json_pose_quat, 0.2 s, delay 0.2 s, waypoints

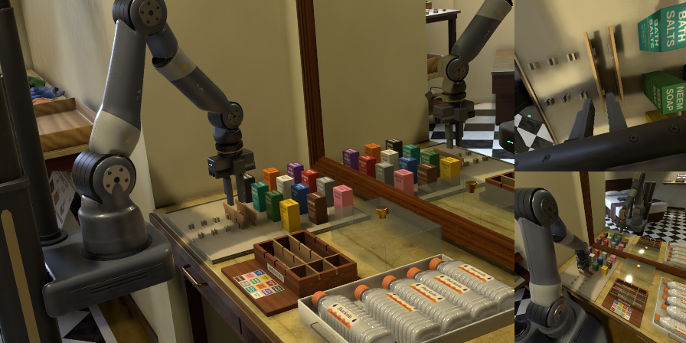R 400 61 84, 0 0 -100, 100 1 0, 20. Base. Camera -308 -1479 700, 43 85 -31, 87 -48 -10
{"arm": {"position": [0.400, 0.061, 0.084], "rotation": [0.002, 0.705, 0.709, -0.001], "gripper": 0.020}, "base": [0.000, 0.000, 0.000]}

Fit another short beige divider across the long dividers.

{"arm": {"position": [0.403, 0.091, 0.078], "rotation": [0.000, 0.729, 0.685, 0.000]}}
